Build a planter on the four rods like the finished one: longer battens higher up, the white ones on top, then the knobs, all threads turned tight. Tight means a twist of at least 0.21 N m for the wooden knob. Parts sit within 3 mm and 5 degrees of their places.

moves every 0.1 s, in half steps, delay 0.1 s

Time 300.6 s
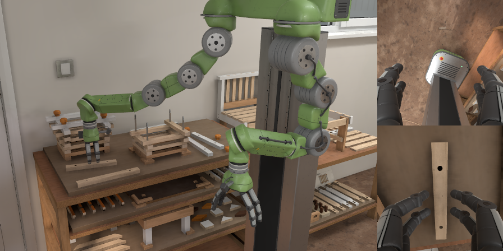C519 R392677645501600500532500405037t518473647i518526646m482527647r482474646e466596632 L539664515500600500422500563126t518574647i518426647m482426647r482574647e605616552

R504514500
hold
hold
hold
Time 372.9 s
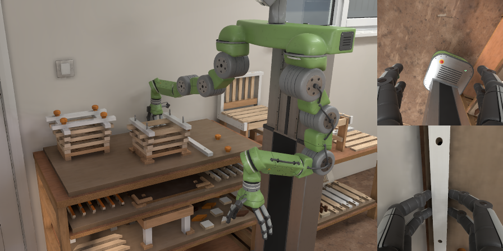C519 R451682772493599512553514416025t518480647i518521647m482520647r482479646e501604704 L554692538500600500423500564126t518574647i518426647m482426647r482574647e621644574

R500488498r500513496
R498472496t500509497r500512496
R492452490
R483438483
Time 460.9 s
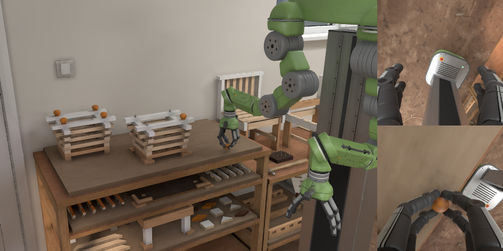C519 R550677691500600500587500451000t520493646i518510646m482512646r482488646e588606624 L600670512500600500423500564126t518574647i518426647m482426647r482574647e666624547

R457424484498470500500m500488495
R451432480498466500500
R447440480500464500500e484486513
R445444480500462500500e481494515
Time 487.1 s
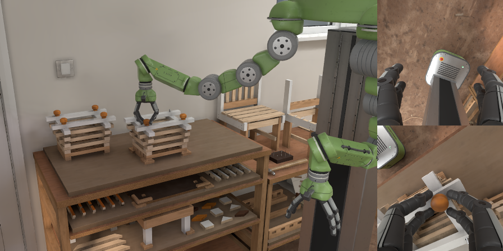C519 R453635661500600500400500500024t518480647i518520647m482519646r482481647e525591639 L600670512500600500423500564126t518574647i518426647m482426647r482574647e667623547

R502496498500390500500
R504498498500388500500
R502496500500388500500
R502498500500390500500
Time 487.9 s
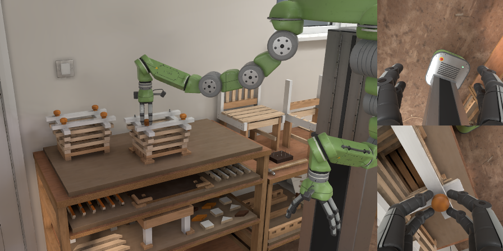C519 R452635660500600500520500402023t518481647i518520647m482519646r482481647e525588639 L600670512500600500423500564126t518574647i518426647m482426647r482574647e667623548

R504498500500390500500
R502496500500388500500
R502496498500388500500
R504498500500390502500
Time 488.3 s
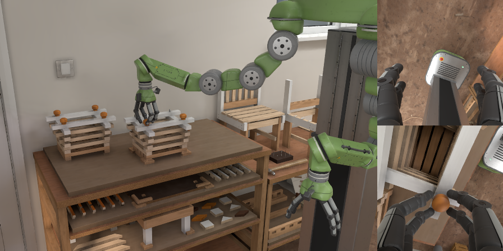C519 R452635661501600500580500440023t518481647i518520647m482519646r482481647e525585639 L600670512500600500423500564126t518574647i518426647m482426647r482574647e667623548

R504498500500390502500
R504496500500390500500
R504498498500388500500
R502498498500388500500
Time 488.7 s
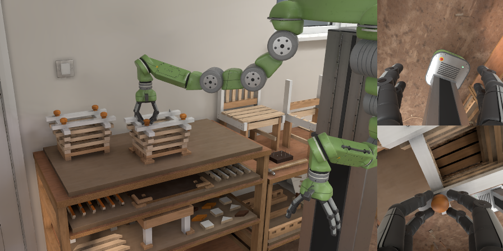C519 R453635661500600500596500528023t518481647i518520647m482519646r482481647e526583638 L600670512500600500423500564126t518574647i518426647m482426647r482574647e667623548

R502498500500390500500
R502496500500390500500
R504498500500388500500
R504498500500390500500
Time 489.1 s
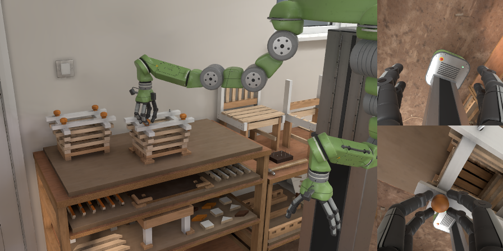C519 R452635661500600500553500585023t518481647i518520647m482519646r482481647e526580638 L600670512500600500423500564126t518574647i518426647m482426647r482574647e667623547

R504498498498402500500
R502496498498418500500
R502496500500450500500
hold
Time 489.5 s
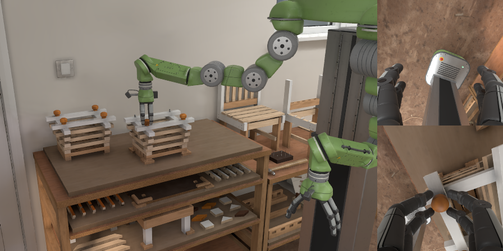C519 R453635660500600500478500598023t518481647i518520647m482519646r482481647e526576638 L600670512500600500423500564126t518574647i518426647m482426647r482574647e667623547

hold
hold
Rt500505500i500495500m500496500r500505500
hold
Rt500505500i500495500m500496500r500505500
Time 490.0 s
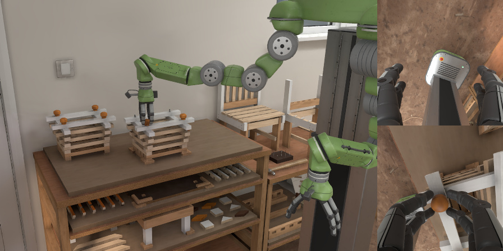C519 R452635661500600500475500597019t518483647i518518647m482518646r482483647e526576638 L600670512500600500423500564126t518574647i518426647m482426647r482574647e667623548

R504498500500502500500t500505500i500495500m500496500r500505500
Rt500505500i500495500m500495500r500501500
Rt500505500i500495500m500501500
R504498500500502502500t500506500i500499500m500501500
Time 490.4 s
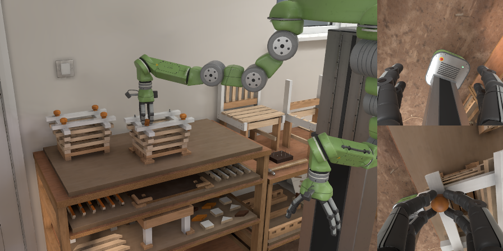C519 R453635660500600500476500597009t518488647i518513647m482514647r482485647e526576638 L600670512500600500423500564126t518574647i518426647m482426647r482574647e667623547

R504498500500508502500t500507499
R504498500500532500500t500505499i500497499m500499500r500502499
R502498500500564500500t500506497i500490496m500492497r500509497
R504498502500590500500t500510494i500484493m500485494r500515494
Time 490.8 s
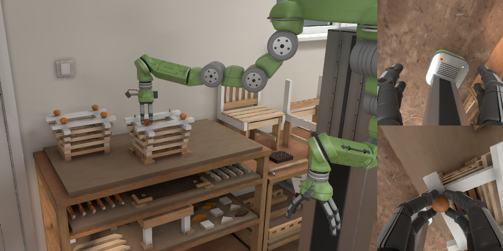C519 R452635660500600500493500600005t519491648i518512647m482516647r482486647e527577638 L600670512500600500423500564126t518574647i518426647m482426647r482574647e667623548

R504498502500604500500t500513493i500481491m500481492r500518492
R504496500502610500500i500483492
R504496498502612500500i500484492
R502496498500612500500
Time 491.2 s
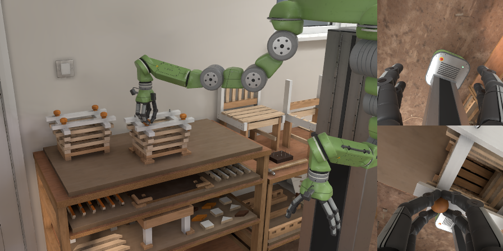C519 R453635661500600500565500576000t520496645i518508645m482511645r482488646e526580638 L600670512500600500423500564126t518574647i518426647m482426647r482574647e667623548

R502496498500610500500
R502496498502610500500
R502496498502612500500
R502496498500612502500
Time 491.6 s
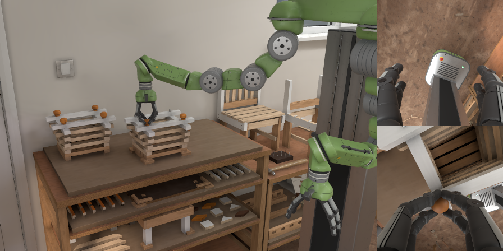C519 R453635661501600500600499504000t520496645i518508645m482511645r482488646e526583639 L600670512500600500423500564126t518574647i518426647m482426647r482574647e667623548

R502496500500610502500
R502496500500610500500
R500496500500612500500
R500496500502612500500
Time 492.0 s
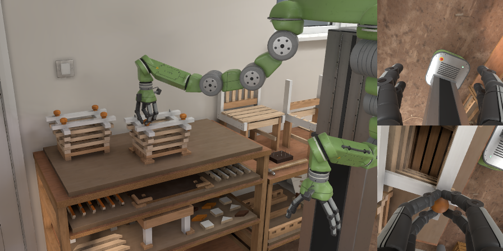C519 R453635660500600500570500429000t520496645i518508645m482511645r482489646e526586639 L600670512500600500423500564126t518574647i518426647m482426647r482574647e667623548

R500496500502612500500
R502496500500612500500
R502496500500610500500
R502496500500610500500
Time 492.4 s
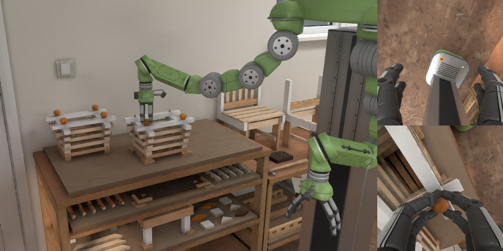C519 R453636660500600500505500400000t520496645i518508645m482511645r482488646e525588639 L600670512500600500423500564126t518574647i518426647m482426647r482574647e667623547

R502496500500612500500
R502496502500612500500
R502496502500610500500t498508496
R502496502500612500500
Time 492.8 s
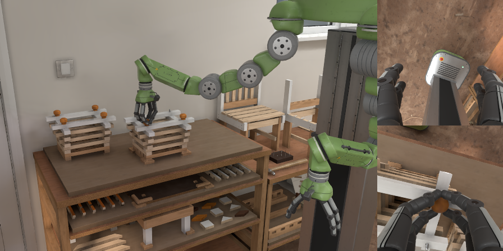C519 R453636660500600500423500436000t520496645i518508645m482511645r482488646e525590639 L600670512500600500423500564126t518574647i518426647m482426647r482574647e667623547

R502496502500612500500
R504496502500612500500
R504496502500612500500
R504496502500612500500
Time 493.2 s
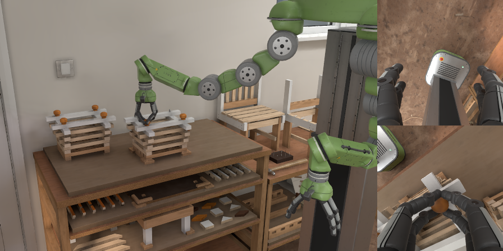C519 R452636660500600500400500504000t520496645i518508645m482511645r482488646e525591639 L600670512500600500423500564126t518574647i518426647m482426647r482574647e667623548

R504496500500608500500
R506496500500600500500m500485493r500518492
R506496500500584502500
R504496500502550502500
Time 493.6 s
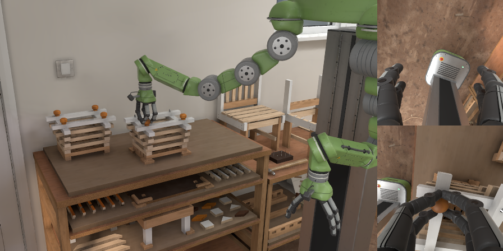C519 R452636660500600500439501579000t520498644i518507645m482511645r482488646e524591639 L600670512500600500423500564126t518574647i518426647m482426647r482574647e667623548

Rt499504498i500487494m500487495r500515494
R504496500500502500500t499503499i500489495m500489496r500513495
hold
Rt499502499i500490496m500490496r500512495
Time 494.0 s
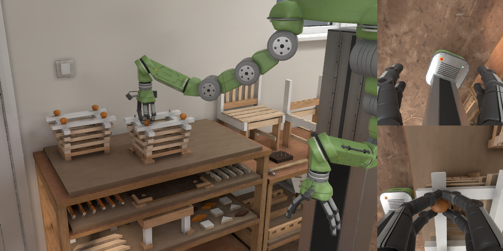C519 R452636661500600500451500587000t520498644i518507645m482511646r482488646e524592639 L600670512500600500423500564126t518574647i518426647m482426647r482574647e667623548

Rt499498500i500495498m500494498r500508497
Rt499490501i500504500m500502500r500500499
R506498500500498500500t499484502i500511501m500507501r500494500
R506498498500492500500t499484502i500512501m500508501r500494500
R506498496500466500500t498484503i500511501m500507501r500493501
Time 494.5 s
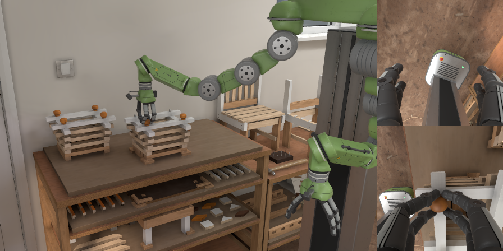C519 R452636661500600500450500587008t520489645i518513646m482514646r482485646e524591639 L600670512500600500423500564126t518574647i518426647m482426647r482574647e667623548

R504496498500434500500t498491501i500505500m500503500
R502496500500410500500t499499500i500501500r500499500
R502498500498396500500t500502500
R502498500498390500500r500501500
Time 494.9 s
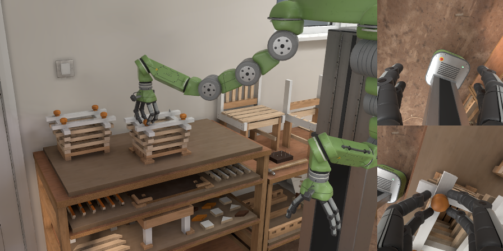C519 R453635661500600500413500550026t518478646i518520646m482519646r482480647e524591639 L600670512500600500423500564126t518574647i518426647m482426647r482574647e667623548

R502498500500388500500t500502500
R504498498500390502500
R504498498500390500500
R504496500500388500500
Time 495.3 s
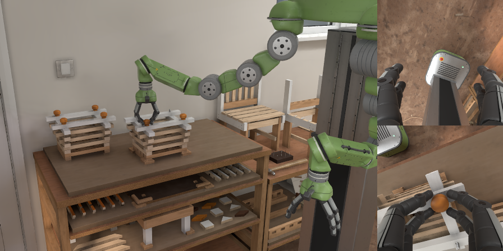C519 R453636661500600500405500470023t518481646i518519647m482519646r482481647e525591639 L600670512500600500423500564126t518574647i518426647m482426647r482574647e667623547

R504496498500388500500
R502498500500390500500
R502498500500390500500
R504498500500388500500
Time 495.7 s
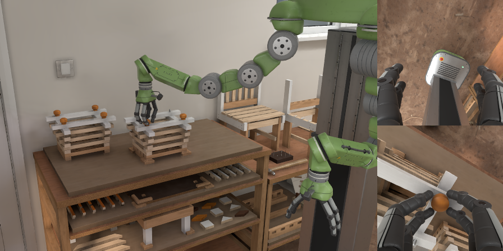C519 R453636661500600500458500409023t518481646i518519647m482519646r482481647e525589639 L600670512500600500423500564126t518574647i518426647m482426647r482574647e667623548

R504496498500388500500
R502496498500390500500
R504498498500390500500
R504498500500388500500
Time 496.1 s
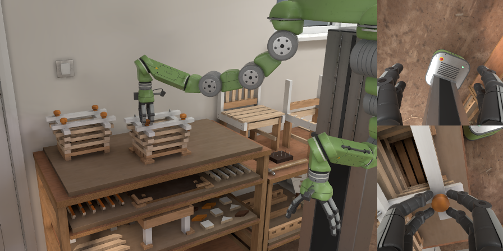C519 R453635661501600500529500404023t518481646i518519647m482519646r482481647e525587639 L600670512500600500423500564126t518574647i518426647m482426647r482574647e667623548

R502496500500388502500
R502496500500390502500
R504498500500390500500
R504498500500388500500
